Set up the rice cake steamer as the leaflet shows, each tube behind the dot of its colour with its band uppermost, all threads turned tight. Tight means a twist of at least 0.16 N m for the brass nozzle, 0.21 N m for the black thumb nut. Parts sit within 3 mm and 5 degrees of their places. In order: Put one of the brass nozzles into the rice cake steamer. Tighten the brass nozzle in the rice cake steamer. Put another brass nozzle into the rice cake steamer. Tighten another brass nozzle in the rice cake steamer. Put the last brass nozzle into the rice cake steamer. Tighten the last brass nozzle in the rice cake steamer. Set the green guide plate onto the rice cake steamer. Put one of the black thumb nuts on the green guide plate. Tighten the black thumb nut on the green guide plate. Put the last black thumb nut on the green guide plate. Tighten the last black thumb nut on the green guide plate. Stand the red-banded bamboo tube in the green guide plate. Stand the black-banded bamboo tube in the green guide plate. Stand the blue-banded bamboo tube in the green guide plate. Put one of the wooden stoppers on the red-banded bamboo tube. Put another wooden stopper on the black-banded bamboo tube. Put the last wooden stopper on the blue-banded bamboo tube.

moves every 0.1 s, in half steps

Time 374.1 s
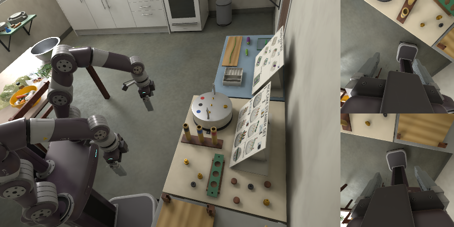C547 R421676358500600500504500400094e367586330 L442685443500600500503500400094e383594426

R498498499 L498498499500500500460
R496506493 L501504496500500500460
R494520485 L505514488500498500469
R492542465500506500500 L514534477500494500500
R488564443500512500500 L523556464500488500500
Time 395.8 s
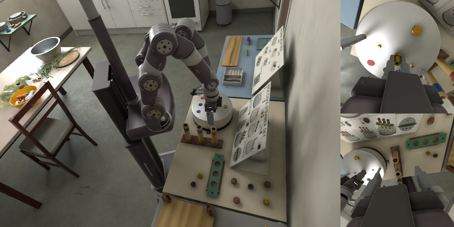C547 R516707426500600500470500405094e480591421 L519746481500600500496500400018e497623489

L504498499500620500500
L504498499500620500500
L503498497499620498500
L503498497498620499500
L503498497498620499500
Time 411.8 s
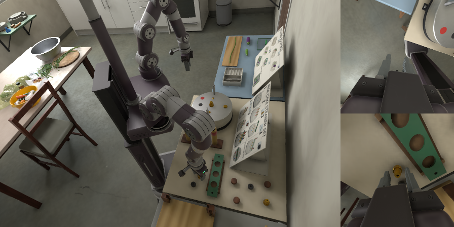C547 R488771378500600500566500425042e498646367 L492722547500600500481500402036e471600533

hold
R498498501500500500460
R498500501500500500460
R500500500500500500478
hold
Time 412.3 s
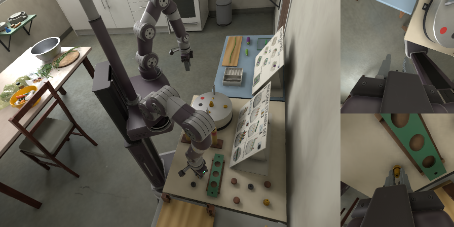C547 R488770378500600500566500425017e498646367 L492722547500600500481500402036e471600533

hold
R498500501
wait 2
R498492501
R499480502
R503464510500492500500
R509450518500482500500
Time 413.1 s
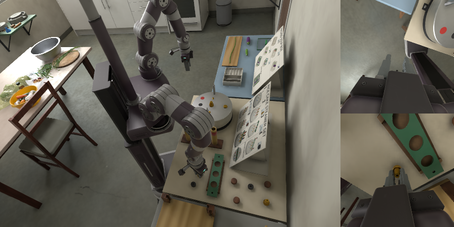C547 R489766379500600500568500427017e498641368 L492722547500600500481500402036e471600533

R519438538500462500500
R529428558500444500500
R536420575500428500500
R542414586502420499500
R543412590502416501500
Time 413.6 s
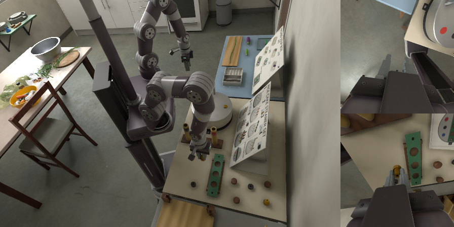C547 R497747395500600499596500472017e503620393 L492722547500600500481500402036e471600533

R542418586502416501500
R536436573502428501500
R531452558502442499500e488456558
R532458551502448499500e501462548 Le495502497
R539460562504442501500
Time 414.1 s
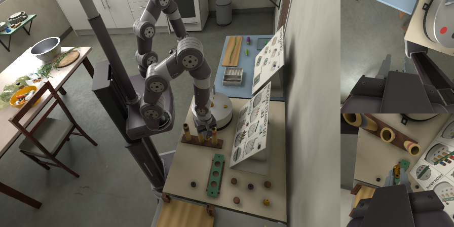C547 R507730415500600499594500534017e501604415 L492722547500600500481500402036e471599533

R548464586502424501500e473476564
R558466606500410500500e467488574
R559480616499404498500e483496540 Le505498503
R550502623502404501500e509522574
R541516626502404501500
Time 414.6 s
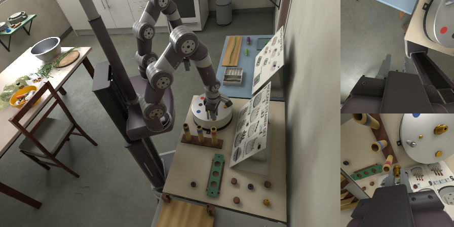C547 R520725442499600498540502592017e497603434 L492722547500600500481500402036e471600533

R525524622504408501500
R498526607504414501500
R474520581504424499500
R456514548504440499500
R457516523502458501500
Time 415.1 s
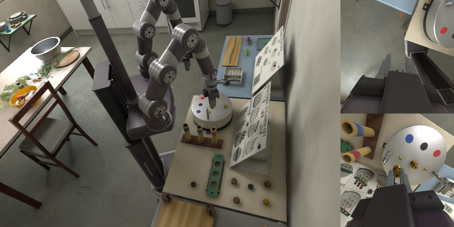C547 R518731467500600499468501595017e496610451 L492722547500600500481500402036e471599533

R473524508502478501500
R489528499502492499500
R497526497
R498522499
R498514499500500500500
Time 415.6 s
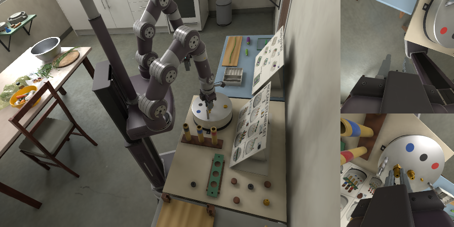C547 R515738468500600500458500591017e498615455 L492722547500600500481500402036e471599533

R498506499
hold
hold
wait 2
R499498496 L498498499
R498498494
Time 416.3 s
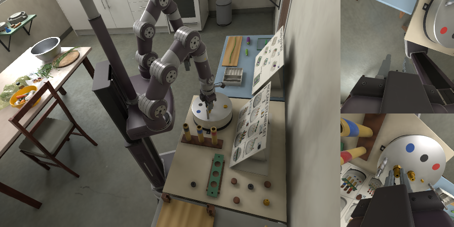C547 R515739468500600499458500591017e499616455 L492722547500600500481500402036e471599534

hold
hold
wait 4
R498500499
R498504501
R500506500
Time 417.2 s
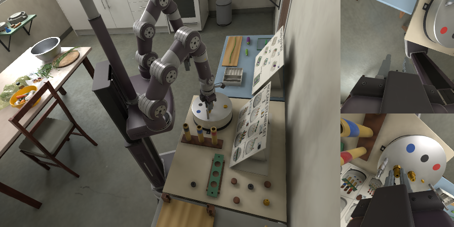C547 R515739468500600499458500591017e499616455 L492722547500600500481500402036e471599534

R500508500
R500508500
R498508501
R498508501
R498508501
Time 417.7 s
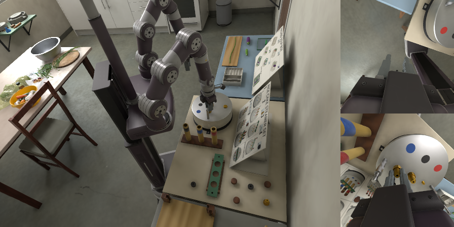C547 R515742469500600499458501591017e500618457 L492722547500600500481500402036e471599534

R499510498
R499514498
R499498498
hold
hold
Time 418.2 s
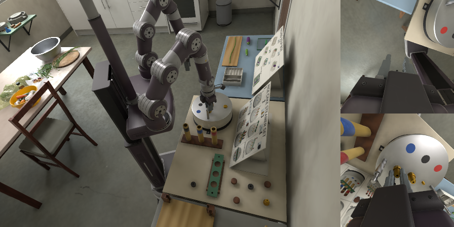C547 R515742469500600499458500591017e500618457 L492722547500600500481500402036e471600534

hold
hold
hold
hold
R499502498
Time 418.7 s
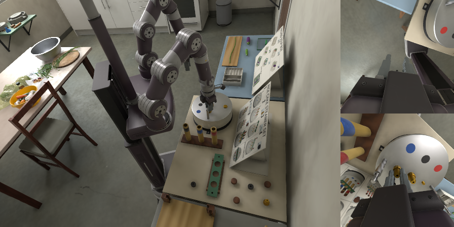C547 R515742469500600499458500591017e500618457 L492722547500600500481500402036e471599534

R499504498
R498504499
R498504499
R498504499
R499504498
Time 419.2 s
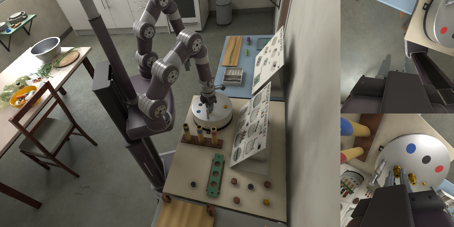C547 R515744469500600499458500591017e501620457 L492722547500600500481500402036e471599534

R499504498
R498504499
hold
R496504499
R498504499
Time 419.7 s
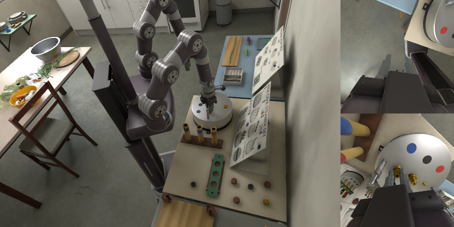C547 R515744469500600499458501591017e501620457 L492722547500600500481500402036e471599534

hold
hold
hold
R497504497
hold
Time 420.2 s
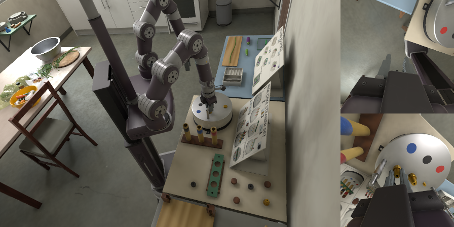C547 R515744469500600499458500591017e501620457 L492722547500600500481500402036e471599534

R498504499
R499504498
R497504497
hold
R495504497
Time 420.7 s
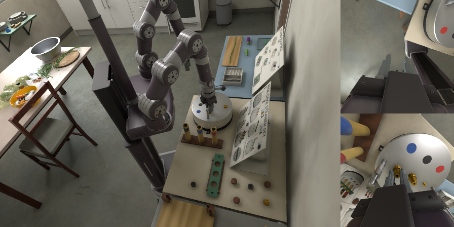C547 R515744469500600500458500591017e501620457 L492722547500600500481500402036e471599534

R496504499
hold
R498504501
hold
R498502501
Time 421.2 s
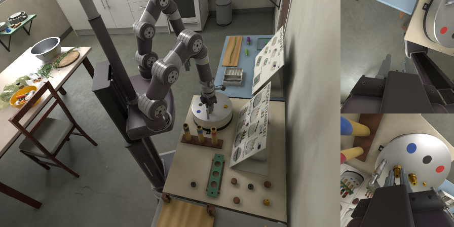C547 R515744469500600499458500591017e501620457 L492722547500600500481500402036e471599534

R500502500
R502504499
R501504498
hold
R501504496
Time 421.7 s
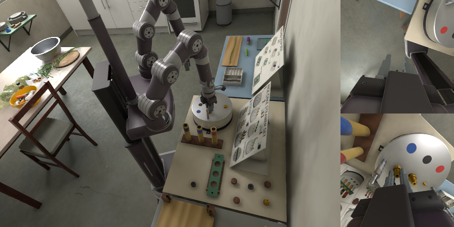C547 R515744469500600499458500591017e501620457 L491722547500600500481500402036e471599534

hold
R498502494
R498504492
hold
R494504495
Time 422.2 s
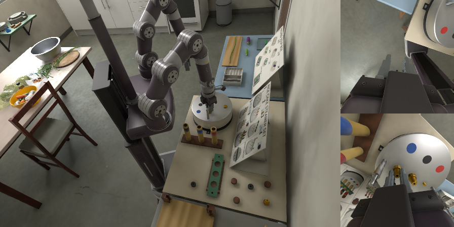C547 R515744469500600500458500591017e501620457 L492722548500600500481500402036e471599534

R494504493
hold
R493504496
R491504498
hold
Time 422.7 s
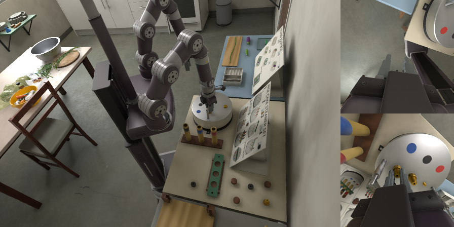C547 R515744469500600500458500591017e501620457 L492722547500600500481500402036e471599533

hold
R492504500
R492504502
R493504504
R495504504
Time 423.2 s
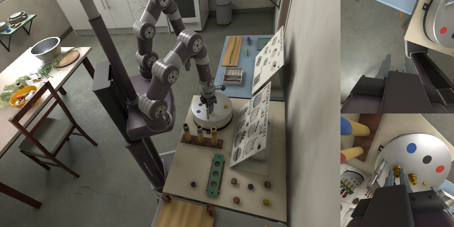C547 R515744469500600499458501591017e501620458 L492722547500600500481500402036e471599533

R498504501
R499504498
R501504496
R503504495
R502504493
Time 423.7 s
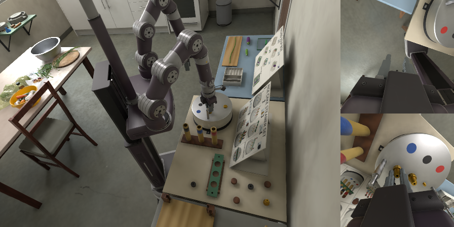C547 R515744469500600500458500591017e501620457 L491722548500600500481500402036e471599534

R500504494
hold
hold
R503504495
R504504493
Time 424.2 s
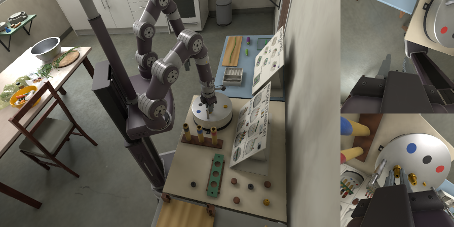C547 R515744469500600500458500591017e502620457 L491722548500600500481500402036e471599533

R505504490
R501500498500500500500
hold
hold
hold
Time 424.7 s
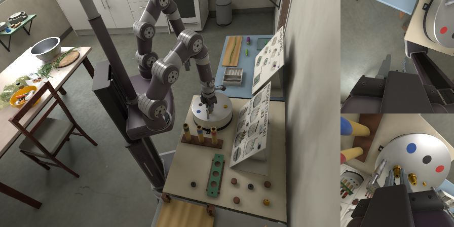C547 R515744469499600500458500591017e501620457 L492722547500600500481500402036e471599533

hold
R501500496500550500500
R501500496499600498500
R501500498498618499500
R501500498498620499500
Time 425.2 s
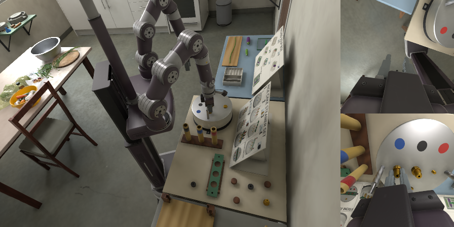C547 R516744469499600500515500599017e502620457 L492722547500600500481500402036e471599534

R499500498499620498500
R500500500499620498500
R500500500500620500500
R502500501500620500500
R502500501500620500500
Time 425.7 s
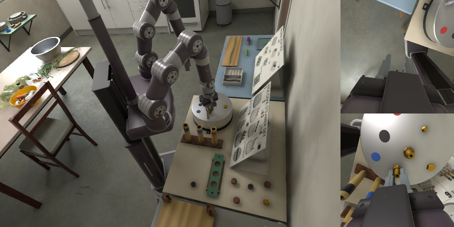C547 R515744468499600500596501529017e501620457 L492722547500600500481500402036e471599534

R503500503499622498500
R505500503499620498500
R505500503500620500500
R507500502500620500500
R507500502499620498500
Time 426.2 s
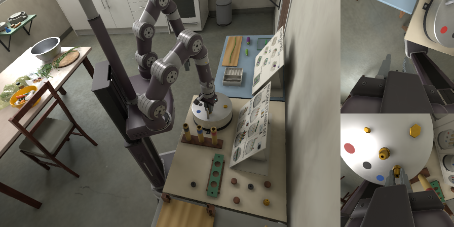C547 R514744468498600499568501427017e501621457 L491722547501600500481500402036e471599534

R509500502501620496500
R509500502501622496500
R508498500501622498500
R508498500499620498500
R510498499499620496500
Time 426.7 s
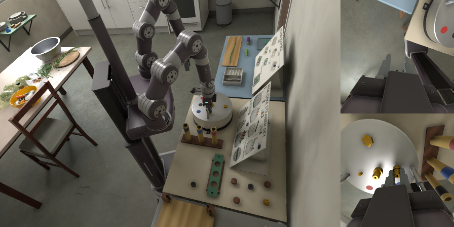C547 R514745469498600500463499407017e501621457 L491722548500600500481500402036e471599534

R510498497499620496500
R508498498499620498500
R507498496499622498500
R507498496498620499500
R507498496498620499500
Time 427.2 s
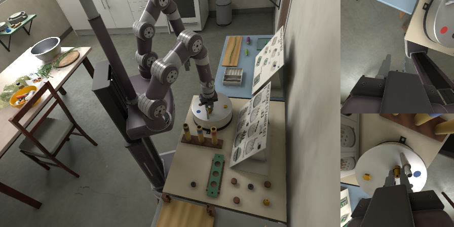C547 R515745469499600500400499493017e501621457 L492722548500600500481500402036e471599533

R505498494498620499500
R505500494498604499510
R503498495499522498500
R503498495499432498500
R499498496500390500500
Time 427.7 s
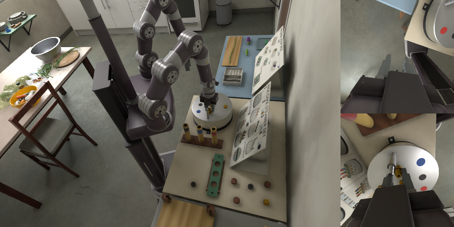C547 R516745469499600500405499532027e501621457 L492722547500600500481500402036e471599533

R498500499500382500500e506498505 Le499500498
R498500499502382499500
R498500499502382499500
R499498498500382500500
R499498498500382500500
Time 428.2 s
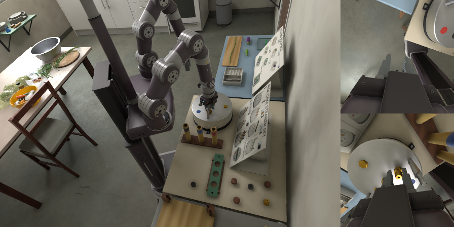C547 R516745469500600500429500429027e502621457 L492722547500600500481500402036e471600533

R498498499501382502500
R497498497501382502500
R497498497502382499500
R499498498502382499500
R499498498500382500500
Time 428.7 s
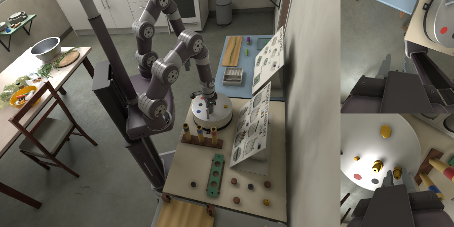C547 R516745469500600500532500405027e502621457 L492722547500600500481500402036e471600533

R499500498500382500500
R498500499501382502500
R498498499501382502500
R497498497502380499500
R497498497502380499500
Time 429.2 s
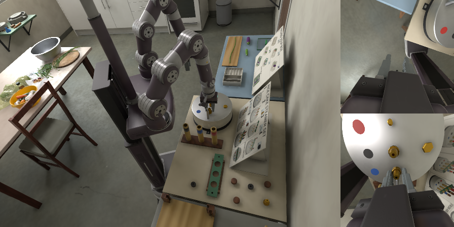C547 R516745469499600500599501488027e502621457 L492722547500600500481500402036e471600533

R499498498500382500500
R499498498500382500500
R499500498502382499500
R499500498502382499500
R499498498500382500500
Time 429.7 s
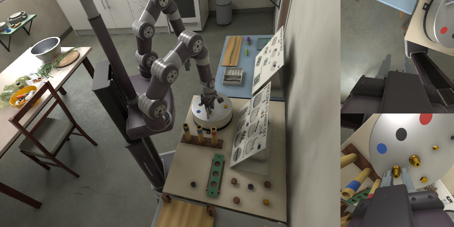C547 R516745469499600500555500584027e501621457 L492722547500600500481500402036e471600533

R498498499500380500500
R497498497502382499500
R497498497502398499472
R498498499500482500500
R499500496500570500500
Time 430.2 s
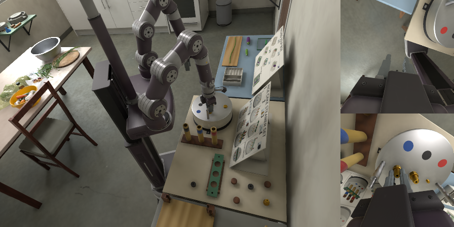C547 R516745469500600500477500597017e501621457 L492722548500600500481500402036e471600533

R499500496500612500500
R499500498498620501500
R498500501498620501500
R498500501500620500500
R501500502500620500500
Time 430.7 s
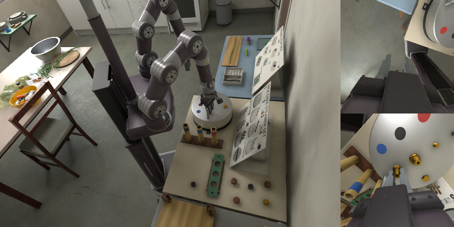C547 R515745468499600500576500565017e501621456 L492722547500600500481500402036e471600533

R501500502498620499500
R501500504498620499500
R504500505500618500500
R504500505502620499500
R506500505501620498500
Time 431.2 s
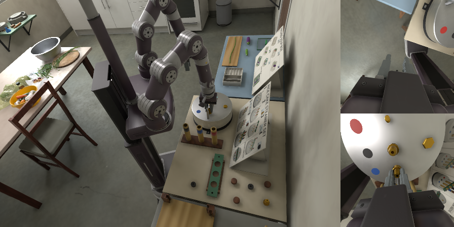C547 R515745468499600499592501460017e501621457 L491722547500600500481500402036e471600533

R507500504501620498500
R509500504499620498500
R509500504499620498500
R511500501501618496500
R511500501501618496500
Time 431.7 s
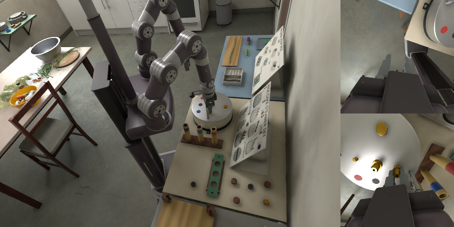C547 R514745469498600500504500400017e501621457 L491722548501600500481500402036e471600534

R510500499499620496500
R510500497499620496500
R510500497499620496500
R509500495499620498500
R509500495499620498500
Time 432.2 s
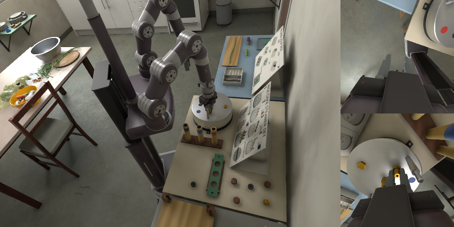C547 R514745469499600501411499453017e501621457 L491722548500600500481500402036e471599533

R508500493498620499500
R507498494498620499500
R504498493498620499500
R504498493498610499500
R502498493498568499500
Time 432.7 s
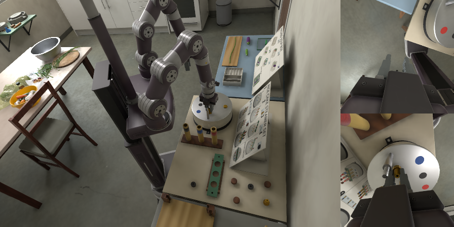C547 R515745469499600501418499558017e501621457 L492722548500600500481500402036e471599533

R502498493498526499500
hold
hold
R499498496500500500500
hold
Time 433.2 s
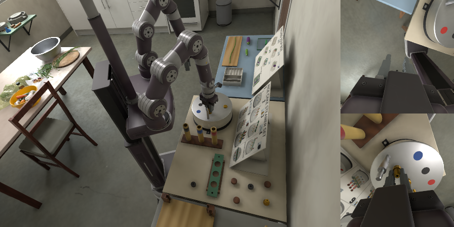C547 R515745469499600500426499567017e501621457 L492722548500600500481500402036e471599533

hold
hold
R498498499500500500500
hold
hold
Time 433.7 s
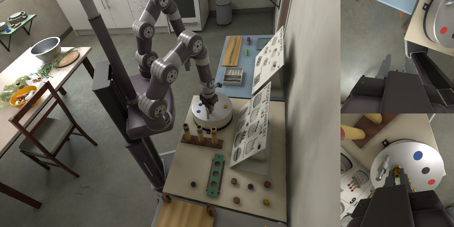C547 R515745469499600500426499568017e501621457 L492722547500600500481500402036e471600533

hold
R499498496500490500510
R499498496500446500500
R501498496500404500500
R501500496500384500500
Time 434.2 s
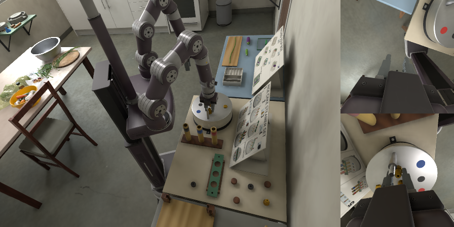C547 R516745469500600500403500525027e501621457 L492722547500600500481500402036e471600533

R499500496502382499500
R498498499502380501500
R498498499501380502500
R499498498500382500500
R499498498502382499500
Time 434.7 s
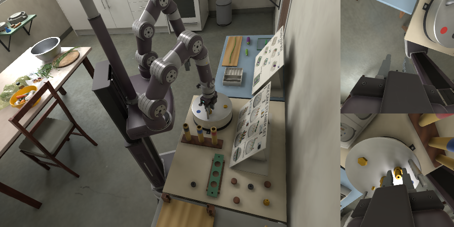C547 R516745469500600500436500424027e501621457 L492722547500600500481500402036e471600533

R499498498502380499500
R499498498500380500500
R498500499500380500500
R498500499501382502500
R497498497501382502500
